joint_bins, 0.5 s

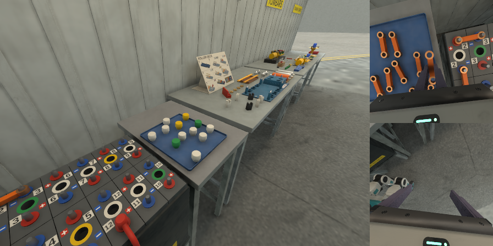R joints 33 111 -18 102 111 -102 5, 302 -527 208, 0 0 -100, 0 -100 0, 128. L joints 93 108 -85 115 -96 89 42, 312 561 83, 17 13 -98, 59 -81 0, 17. Torso joints 315. Base. Camera 158 -12 464, 83 -11 -54, -13 -99 0

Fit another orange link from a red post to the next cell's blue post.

128 128 128 128 128 128 128 255 117 80 139 169 124 141 222 1 128 128 128 128
